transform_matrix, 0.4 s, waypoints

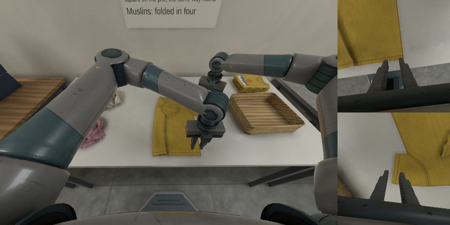R 639 -226 75, -1 0 -100, 54 84 0, 29. L 364 -130 80, 0 1 -100, -1 -100 -1, 29. Base. Head 0 49. Camera 135 -2 576, 66 0 -75, 0 -100 0
right matrix: -0.842 0.539 -0.008 0.639 0.539 0.842 0.005 -0.226 0.009 0.000 -1.000 0.075; gripper: 0.029
left matrix: 1.000 -0.007 -0.002 0.364 -0.007 -1.000 0.006 -0.130 -0.002 -0.006 -1.000 0.080; gripper: 0.029
base: 0.000 0.000 0.000
head: -0.001 0.850

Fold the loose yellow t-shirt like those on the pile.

right matrix: -0.843 0.539 0.001 0.644 0.539 0.843 0.005 -0.222 0.002 0.005 -1.000 0.030
left matrix: 1.000 -0.009 0.000 0.363 -0.009 -1.000 0.000 -0.151 0.000 0.000 -1.000 0.033
head: -0.001 0.848
